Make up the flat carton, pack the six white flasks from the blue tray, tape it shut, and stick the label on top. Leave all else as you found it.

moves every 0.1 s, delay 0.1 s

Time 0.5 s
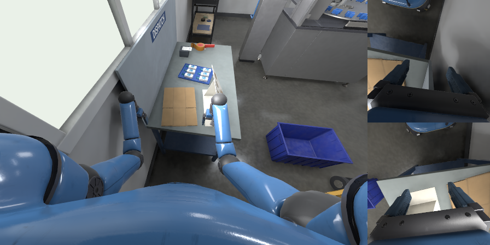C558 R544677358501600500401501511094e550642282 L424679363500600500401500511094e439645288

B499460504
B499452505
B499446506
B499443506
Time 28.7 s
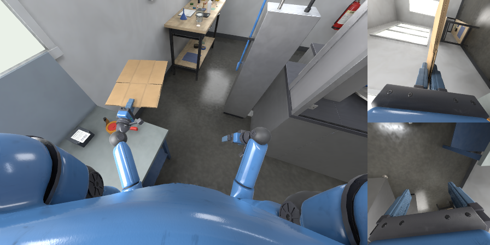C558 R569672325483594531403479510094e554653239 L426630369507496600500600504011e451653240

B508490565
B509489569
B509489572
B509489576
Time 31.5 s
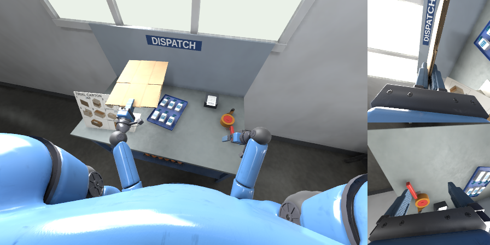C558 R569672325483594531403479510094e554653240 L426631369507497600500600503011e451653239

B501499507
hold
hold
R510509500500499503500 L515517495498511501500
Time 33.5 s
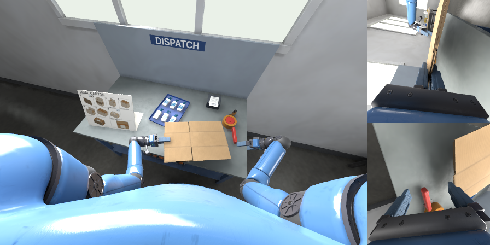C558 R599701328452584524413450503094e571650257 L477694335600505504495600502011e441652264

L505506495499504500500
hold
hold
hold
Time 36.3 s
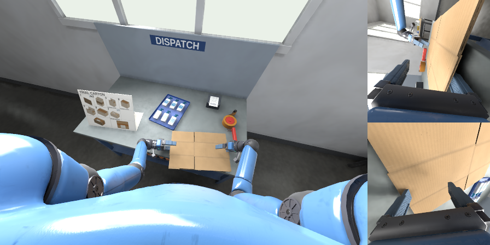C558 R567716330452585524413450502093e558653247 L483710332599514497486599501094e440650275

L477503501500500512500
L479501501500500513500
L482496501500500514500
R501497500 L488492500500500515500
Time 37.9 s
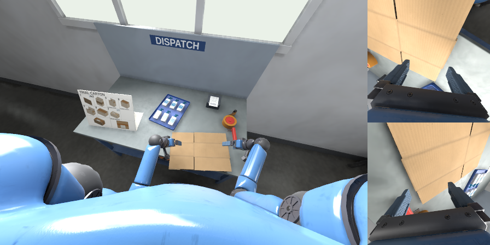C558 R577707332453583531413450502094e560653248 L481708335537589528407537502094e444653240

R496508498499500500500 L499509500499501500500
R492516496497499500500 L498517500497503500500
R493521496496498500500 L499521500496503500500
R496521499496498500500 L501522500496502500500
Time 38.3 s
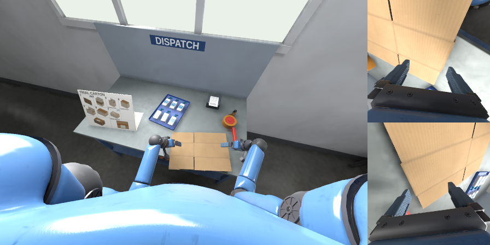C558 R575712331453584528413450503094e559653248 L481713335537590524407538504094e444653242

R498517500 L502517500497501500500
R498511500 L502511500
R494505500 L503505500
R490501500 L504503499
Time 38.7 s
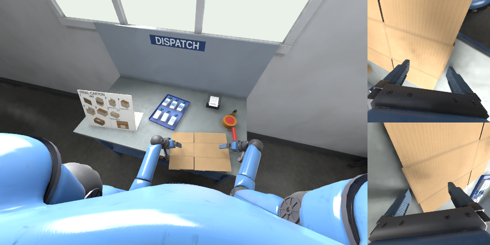C558 R574718331453584525413450503094e560653250 L481720335537590521407537504094e445653245

R489495501501501498500
R490488501502501495500 L504502499
R493483501503501493500
R492481500503502493500 L503502499500500497500
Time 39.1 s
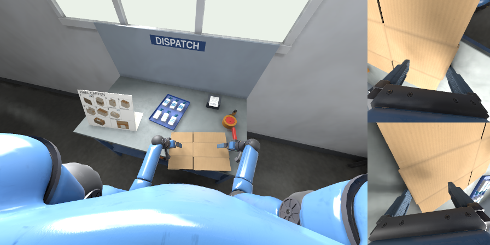C558 R571714331459587527410456503094e558653247 L482720335536591521407536504094e445653245

R490480500504502496500 L502499499501499492500
R489480500505502499500 L501497500502499488500
R487480500505502501500 L501496500502498486500
R485480500505502503500 L501496500502498484500
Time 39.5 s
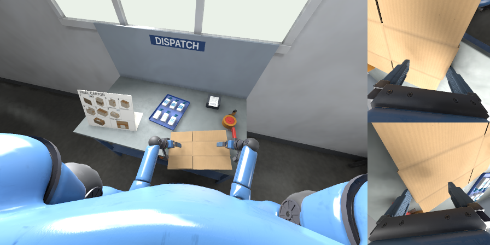C558 R568705332468588534407465504094e553653240 L481718335544587523410544504094e445653244

R481478499506502508500 L500495499503497480500
R476475499508503512500 L499494499504495476500
R476474500509504514500 L498494499505494474500
R478474501508504514500 L497494498505494474500
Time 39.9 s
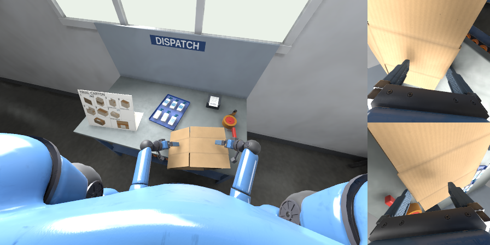C558 R562695331463581545410457504094e551653234 L479715335564570531426567503094e447653241

R478477502507503515500 L497495498504493475500
R476481502505503517500 L496496499503491476500
R475484501505504518500 L495496499503490476500
R475485501506504518500 L495495499503489476500
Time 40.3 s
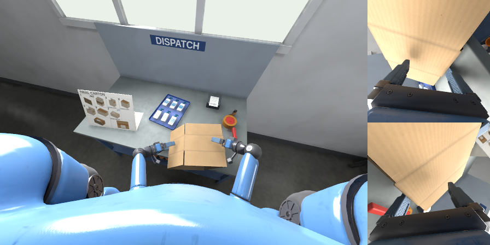C558 R552685332449567554422438504094e548653228 L475712335579542545453588502094e449653240

R476486501506505520500 L494494499503489477500
R478487501506506522500 L492493500502490478500
R482493500505504523500 L492494500501494481500
R486498500503501524500 L494496500500498484500
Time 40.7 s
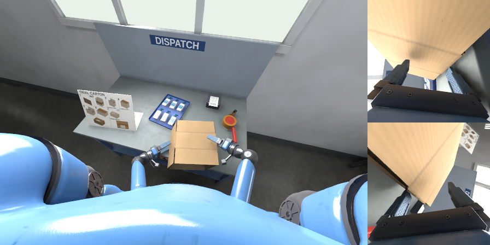C558 R542679332437545564444417503094e545652222 L472710334580514558483599500094e450653242

R490502501501500525500 L495497501500500487500
R495505501501500525500 L496498501500500491500
R501508500501500525500 L498498500499500495500
R505511499501500524500
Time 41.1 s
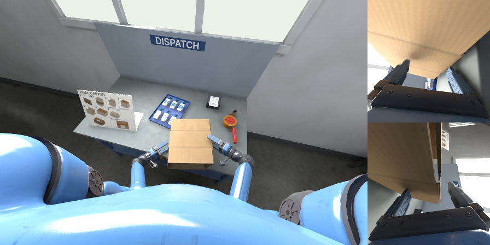C558 R539681332426517565478402501094e546652224 L469709335581501559499600500094e447653248

R507512499501500522500
R507514500501500519500
R503520500501500512500
R499524500500499503500
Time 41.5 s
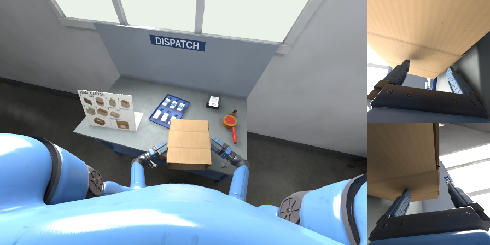C558 R542687332425492565509400499094e549653233 L469709335581501559499600500094e447653249

R496526500499499495500
R494525500499500491500
R492516500499500493500 L504499500
R492507500500500496500 L506499500
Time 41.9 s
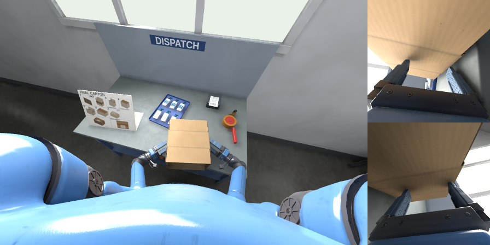C558 R541697332424497565503400499094e552653237 L469709335581500559500600500094e447653249

L507501499
R494504500499499497500
hold
hold
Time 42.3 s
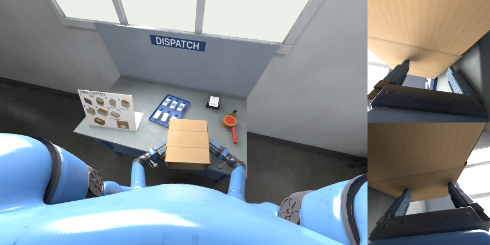C558 R540697332424498565501400499094e552653237 L470709335581499559502600500094e448653249

R497490502491499499500 L509487499493502502500
R499476505483500499500 L511473500485502503500
R500470505480500500500 L511469500481502503500
R499472505479500501500 L510472499480502503500
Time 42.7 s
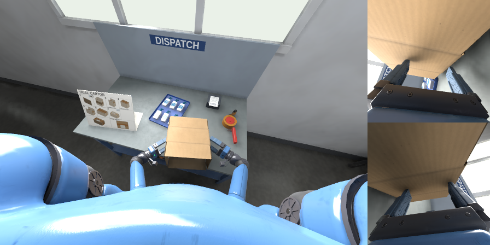C558 R541691333425509565501401515094e549653232 L471701335581508558501599484094e450653241

R499477506478500501500 L510476499479502503500
R499481507478500502500 L510480500478502504500
R500485508478500502500 L510483501478503504500
R500488507478500502500 L510486501479503503500
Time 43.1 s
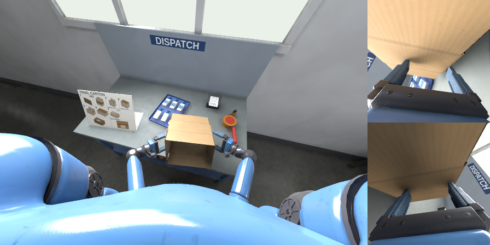C558 R544681337425531559503413550094e550653232 L473690336582530550499586449094e452652234

R500490506478500502500 L510487501479503503500
R500492506478500502500 L510488500478504504500
R499494506478500503500 L509490500478504504500
R499497506478500503500 L509492501478504503500
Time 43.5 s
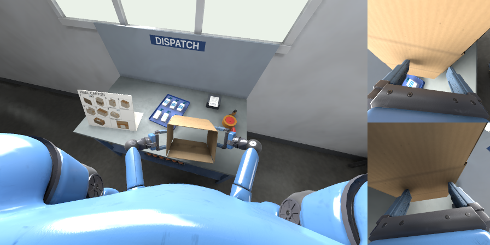C558 R546678339425545548506432573094e553653238 L475685336581544538497568427094e450652237

R500499506478500502500 L510494502478504503500
R500501506478501502500 L510495502478504503500
R500503505478501503500 L510497502479504503500
R499504505478500503500 L510498502479504503500
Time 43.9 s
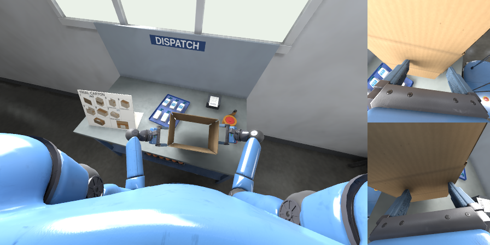C558 R548678341424556533509459591094e558653248 L477682338581556520495540409094e447653247

R499505505478500503500 L510498503478504503500
R499506504478501503500 L510499504479504502500
R498507500482501502500 L510501507483504501500
R495508494487500502500 L511503511487504501500
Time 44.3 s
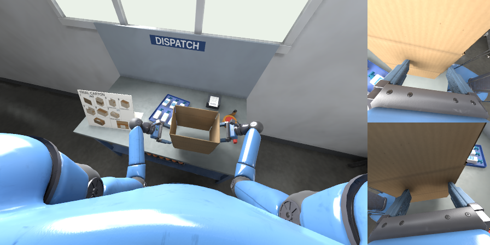C558 R550680343422561514511490599094e563650260 L479682340579561500493509401094e445653260

R491508486493500501500 L512505514493504501500
R488507480 L513507517
R485507477 L514507518
R484507478 L516507518
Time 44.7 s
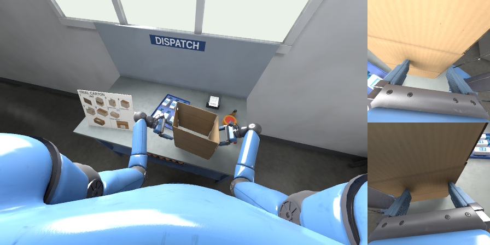C558 R548684336422562508510499599094e562651259 L482684348578562494492500400094e444651271

R483506480 L518507518
R483505483 L518506516
R488503491 L513503508
R495500499 L506501499
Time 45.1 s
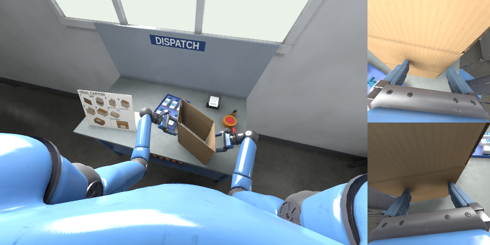C558 R542687327422562508510500599094e557653249 L488687357578562493491500400094e445648280

R503499509 L498501490
R509501517 L491502482
R511501521 L489503479
R510501522500501500500 L491503477
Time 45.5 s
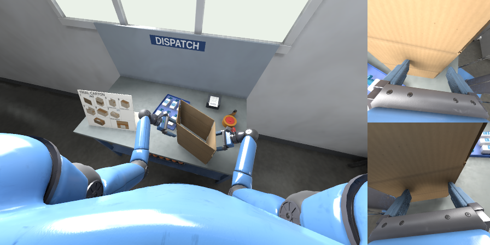C558 R545688331422562508510500600094e559652252 L485687353578562493491500400094e444649278

R508502523 L494503476
R506502523 L496504475
R504502524 L497504474
R501503523 L499504475
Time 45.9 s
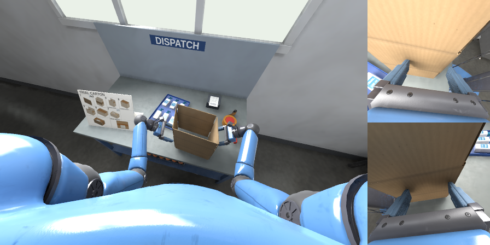C558 R549689340422562507510500600094e563650261 L480688344578562494492500400094e444652269

R499506515 L502507483
R498508506 L503509492
R502505501 L498506498
R510502499500501501460 L490502500500503499460
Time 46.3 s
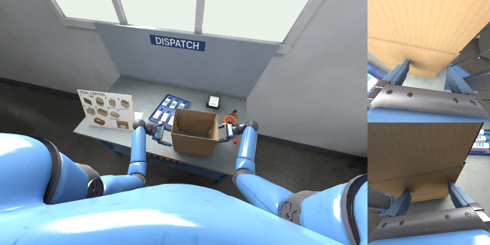C558 R551691345422562508510500600094e565648267 L479691339578562493491500400094e444653263

R523501498500501500460 L478500502500502500460
R529499497500501500460 L472499503500501500460
R520499498 L481500502
R507499499500500499460 L493500500500500500460
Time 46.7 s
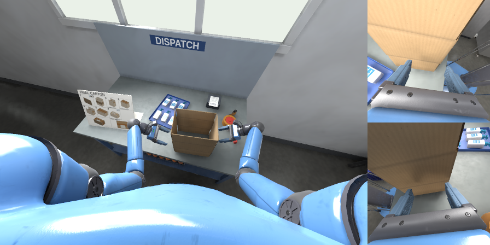C558 R560691344421561509511500599073e568647269 L470691339579561492489500401077e442652266

R500500499500500499460 L499500500500500501460
R499500499500500500460 L500500500500500501460
R500500500500500500463 L500500500500500500460
L500500500500500500460
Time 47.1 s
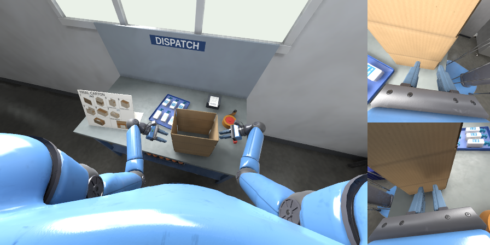C558 R561691344422561509511500599015e569647269 L469691339578562492489500401037e442652267

L500499500500500500471
hold
hold
hold
